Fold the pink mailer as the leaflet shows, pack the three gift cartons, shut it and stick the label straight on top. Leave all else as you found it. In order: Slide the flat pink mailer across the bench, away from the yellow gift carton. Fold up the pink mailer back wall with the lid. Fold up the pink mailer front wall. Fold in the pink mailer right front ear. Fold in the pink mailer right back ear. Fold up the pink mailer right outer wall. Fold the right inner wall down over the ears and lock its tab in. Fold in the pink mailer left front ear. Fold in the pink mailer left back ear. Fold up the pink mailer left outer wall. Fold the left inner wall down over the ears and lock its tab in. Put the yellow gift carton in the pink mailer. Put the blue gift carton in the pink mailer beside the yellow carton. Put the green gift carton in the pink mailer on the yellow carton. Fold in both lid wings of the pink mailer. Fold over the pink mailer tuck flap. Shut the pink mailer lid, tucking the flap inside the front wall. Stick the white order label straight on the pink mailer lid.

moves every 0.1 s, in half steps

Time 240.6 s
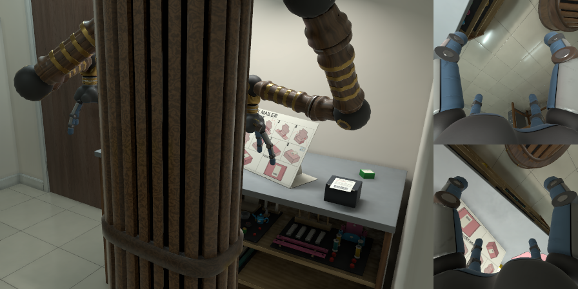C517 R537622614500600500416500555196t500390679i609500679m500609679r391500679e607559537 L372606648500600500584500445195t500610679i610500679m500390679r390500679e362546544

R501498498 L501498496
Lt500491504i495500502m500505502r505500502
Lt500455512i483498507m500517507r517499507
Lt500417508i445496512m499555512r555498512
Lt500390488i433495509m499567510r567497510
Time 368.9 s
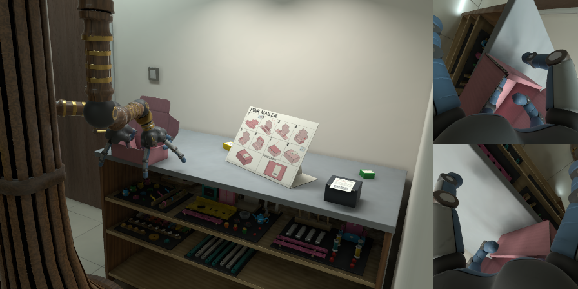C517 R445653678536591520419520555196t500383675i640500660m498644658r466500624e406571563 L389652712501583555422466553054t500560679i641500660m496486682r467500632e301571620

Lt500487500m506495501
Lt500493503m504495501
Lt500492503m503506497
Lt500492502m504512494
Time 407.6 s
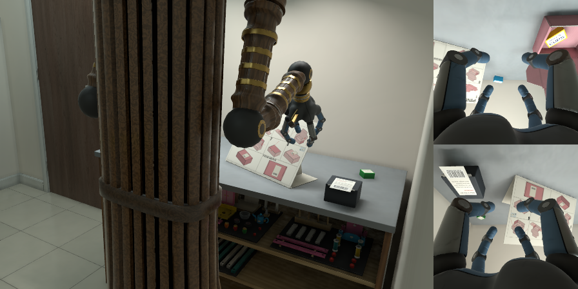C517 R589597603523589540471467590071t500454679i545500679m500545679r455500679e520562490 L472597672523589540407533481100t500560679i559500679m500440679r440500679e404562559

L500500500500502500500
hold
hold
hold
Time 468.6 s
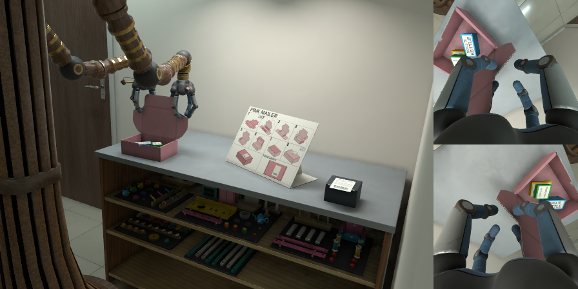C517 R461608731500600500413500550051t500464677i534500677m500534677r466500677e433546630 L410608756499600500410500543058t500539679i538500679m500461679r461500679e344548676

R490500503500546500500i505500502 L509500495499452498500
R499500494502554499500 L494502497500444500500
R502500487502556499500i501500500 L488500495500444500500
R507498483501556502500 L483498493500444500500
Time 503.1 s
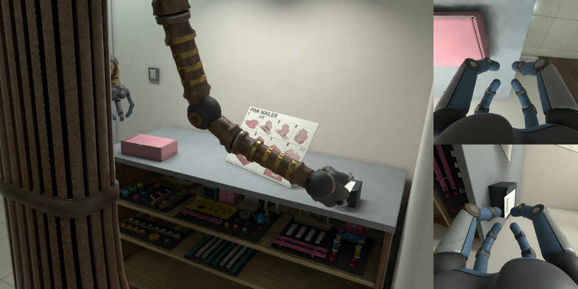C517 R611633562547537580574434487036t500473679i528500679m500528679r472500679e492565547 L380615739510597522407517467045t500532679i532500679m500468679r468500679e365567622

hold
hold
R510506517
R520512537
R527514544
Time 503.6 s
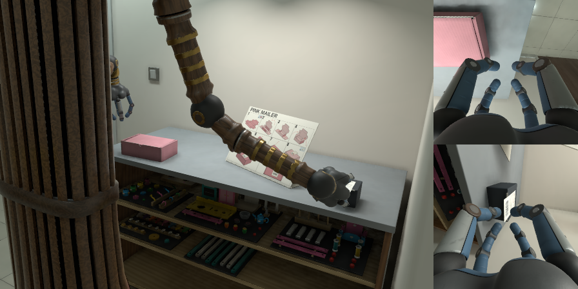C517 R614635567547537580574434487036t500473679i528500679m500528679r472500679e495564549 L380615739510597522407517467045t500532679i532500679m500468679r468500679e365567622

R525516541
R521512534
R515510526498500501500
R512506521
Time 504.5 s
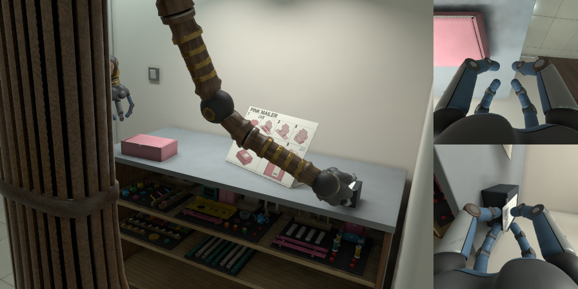C517 R620639576546537580575435487036t500473679i528500679m500528679r472500679e503561552 L380615739510597522407517467045t500532679i532500679m500468679r468500679e365567622

Rt500504500i494500500m500495500r506500500
R499498498
Rt500504501i494500500m500495500r506500500
Rt500504500i494500499m500494499r506500499
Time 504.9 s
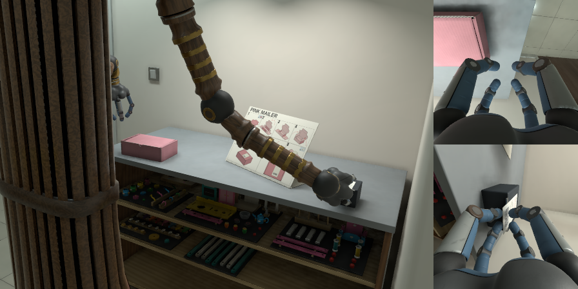C517 R620639576546538580575435487027t500477679i522500679m500523679r477500679e503561552 L380615739510597522407517467045t500532679i532500679m500468679r468500679e365567622

Rt500505500i494500500m500495500r506500500
Rt500506500i494500500m500495500r506500500
Rt500505500i495500500m500495500r505500500
Rt500505500i494500499m500495500r506500499
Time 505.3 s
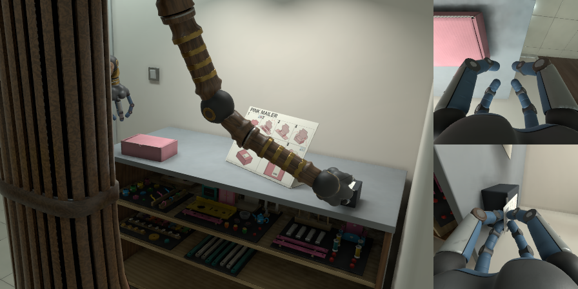C517 R620639576546538580575435487015t500483679i516500679m500517679r484500679e503561552 L380615739510597522407517467045t500532679i532500679m500468679r468500679e365567622

Rt500505500i494500500m500495500r506500500
Rt500505500i494500500m500495500r506500500
Rt500505500i499500500m500494500r506500500
Rt500501500m500494500r508500499
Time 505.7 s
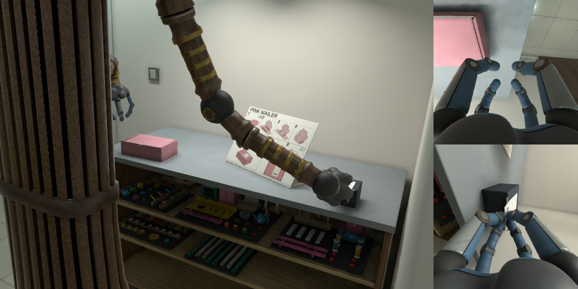C517 R620639576547537580575435487006t500488680i514500681m500513680r487500681e503561552 L380615739510597522407517467045t500532679i532500679m500468679r468500679e365567622

Rt500503498i492500496m500495497r507500496
Rt500506496i487500493m499492494r510500493
Rt500509494i483500491m499488491r514500490
Rt500508495i486499492
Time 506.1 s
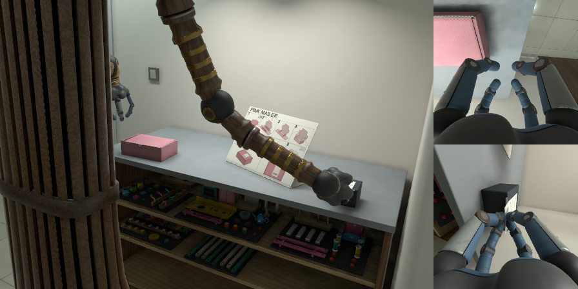C517 R620639576547537580574435487004t500489678i511501679m500513679r488501680e503561552 L380615739510597522407517467045t500532679i532500679m500468679r468500679e365567622

hold
Ri487498493
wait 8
Ri487497493m500487492r512500493
hold
R495494498
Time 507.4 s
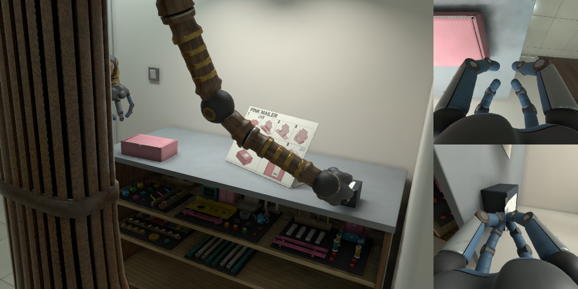C517 R620638576547537580574434487004t500489678i511501679m500512678r489501679e503561552 L380615739510597522407517467045t500532679i532500679m500468679r468500679e365567622

R494482497
R493472495
R493468492
R493464492t500505497i492498495m500492495r508500496
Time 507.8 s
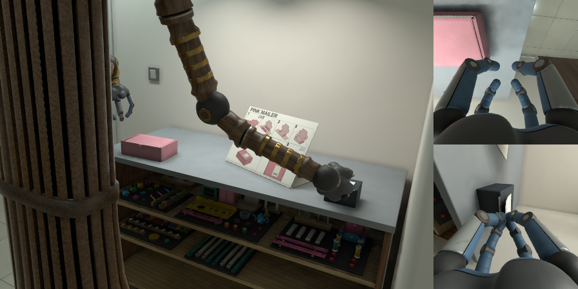C517 R620633575547538580575435487003t500489678i511500679m500512678r489500679e499562552 L380615739510597522407517467045t500532679i532500679m500468679r468500679e365567622

R492460490e485504506
R490460485i491498495m500491495
R488458482t500506497i489498495m500490495r510500495
R484454475t500507496i488498494m499489494r511500494
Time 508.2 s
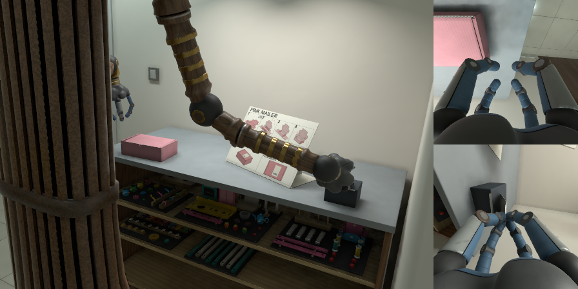C517 R618624572546538580575435488004t500489678i511500679m500512678r489500679e494564552 L380615739510597522407517467045t500532679i532500679m500468679r468500679e365567622

R480450468i487498493m499488493
R483460470
R490480487
Rt499506497i490498494m499490495r509501495
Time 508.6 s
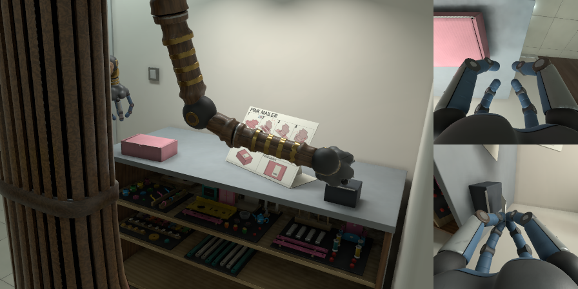C517 R615617568546538580575435488003t500489678i511500679m500511678r489500679e489566550 L380615739510597522407517467045t500532679i532500679m500468679r468500679e365567622

Ri491498495m500492496r508501496
hold
hold
Rm499492495
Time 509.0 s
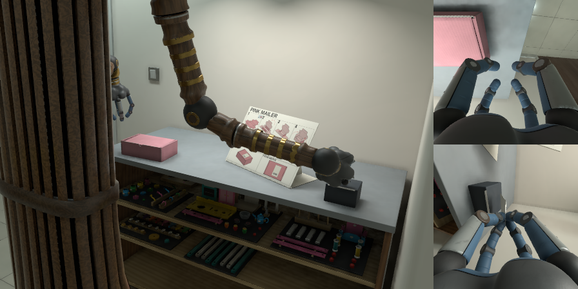C517 R615618568546538580575435487003t500489678i511500679m500512678r489500679e489566550 L380615739510597522407517467045t500532679i532500679m500468679r468500679e365567622

R498498497e499502494
Re494504481
Re491506475
Re489506476
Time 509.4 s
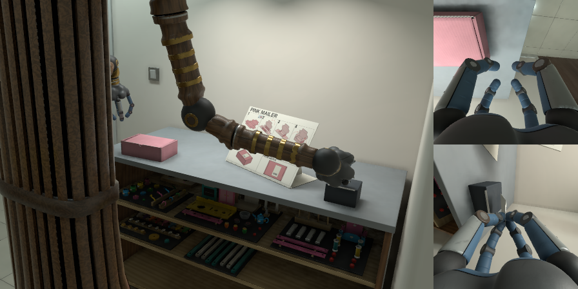C517 R615618568546538580575435488004t500489678i511500679m500512678r489500679e488567546 L380615739510597522407517467045t500532679i532500679m500468679r468500679e365567622

Re492506477
Re493504479
Re495502482
R497498499e496502484
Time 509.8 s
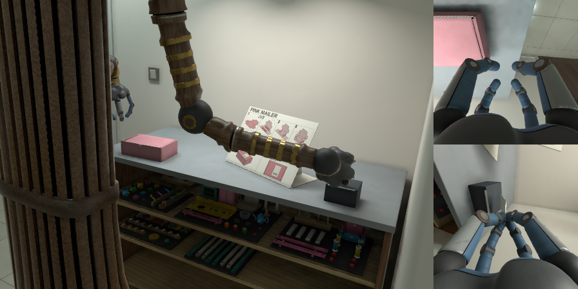C517 R615618568546538580575435488004t500489678i511500679m500512678r489500679e486568542 L380615739510597522407517467045t500532679i532500679m500468679r468500679e365567622

Re496502484
hold
Re497502486
hold
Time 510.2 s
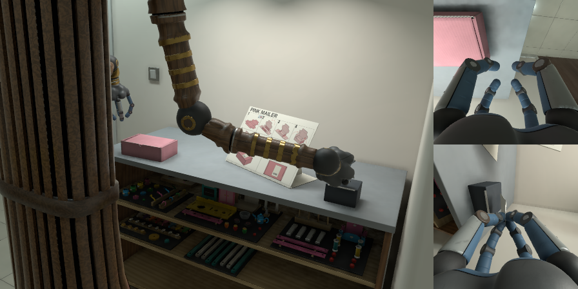C517 R615618568546538580575435488004t500489678i511500679m500512678r489500679e485568538 L380615739510597522407517467045t500532679i532500679m500468679r468500679e365567622

Re497502486
hold
Re499502489
hold
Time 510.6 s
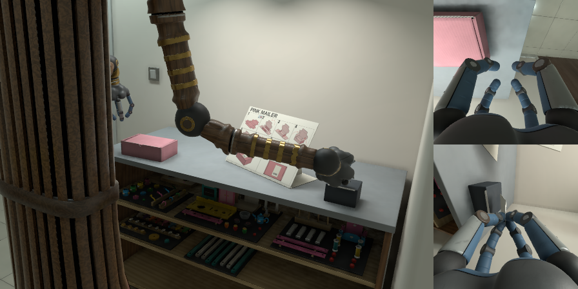C517 R615618568546538580575435487004t500489678i511500679m500512678r489500679e484568536 L380615739510597522407517467045t500532679i532500679m500468679r468500679e365567622

Re499500489
hold
Re499500489
hold
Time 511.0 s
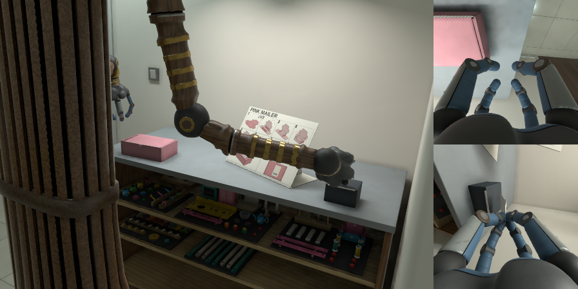C517 R615618568546538580575435487004t500489678i511500679m500512678r489500679e483568534 L380615739510597522407517467045t500532679i532500679m500468679r468500679e365567622

Re500500491
hold
Re500500491
hold
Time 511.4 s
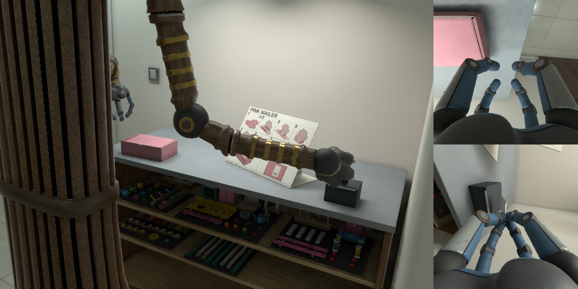C517 R615618568546538580575435487004t500489678i511500679m500512678r489500679e483569532 L380615739510597522407517467045t500532679i532500679m500468679r468500679e365567622

hold
Re500500491
hold
hold
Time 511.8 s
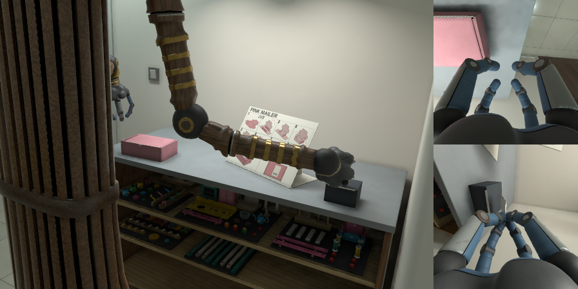C517 R615618568546538580575435487004t500489678i511500679m500512678r489500679e483569530 L380615739510597522407517467045t500532679i532500679m500468679r468500679e365567622

Re501500490
R497498499 L499498498
R456498508 L523496496498500501500
R403498527500498500500 L557496491494500501500
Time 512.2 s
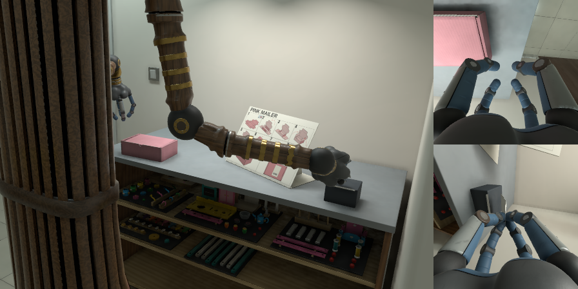C517 R609618569546538580575435488004t500489678i511500679m500512678r489500679e479569530 L385614739509597521407516467045t500532679i532500679m500468679r468500679e365567622

R372498537t499507496m499491494r509500495 L577494490492500502500
R365496541502498499500t499508496i489498494m499489494r510500495e372506530 L577494490493500504500
R366498538t499509495i488498493m499488493r511500494 L553494493495500503500
R364500539502498499500t499509495 L522498495
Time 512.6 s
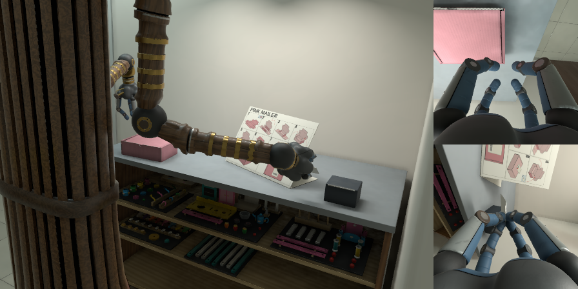C517 R580618578546538580575435488003t500489678i511500679m500511678r489500680e451571536 L398614737507598516407512466045t500532679i532500679m500468679r468500679e370565626

R364500539502496499500t499508495 L503498498
R367498537502496499500t499508495e384472526
R367500537t499508495e386464529
R369502536e388458525
